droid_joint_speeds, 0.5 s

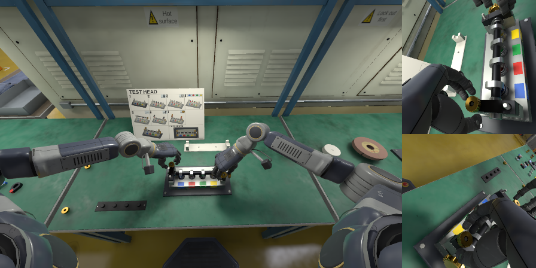R joints 49 65 -96 91 100 -72 -73, 395 -106 122, 0 0 -100, -35 94 0, 32, tips 15 23 124, 24 70 125, 7 70 125, -10 40 66, -22 39 60. L joints 53 83 -116 100 87 -30 -14, 450 127 120, 0 1 -100, -51 86 1, 32, tips 15 -23 124, 24 -70 125, 6 -70 125, -10 -40 66, -21 -39 59. Torso joints 652. Base. Camera 112 -1 711, 66 -1 -75, -2 -100 0

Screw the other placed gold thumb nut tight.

[-0.53, 0.13, 0.05, -0.46, 0.20, -0.61, -1.03, 0.67, 0.000, 0.000, 0.000, 0.000, 0.000, 0.000, 0.000, 0.000, 0.000, 0.000, 0.000, 0.000, 0.000, 0.000, 0.000, 0.12, -0.62, 0.26, 0.35, -1.72, -0.93, 2.00, 0.67, 0.000, 0.000, 0.000, 0.000, 0.000, 0.000, 0.000, 0.000, 0.000, 0.000, 0.000, 0.000, 0.000, 0.000, 0.000, 0.001, 0.000, 0.000, 0.000]
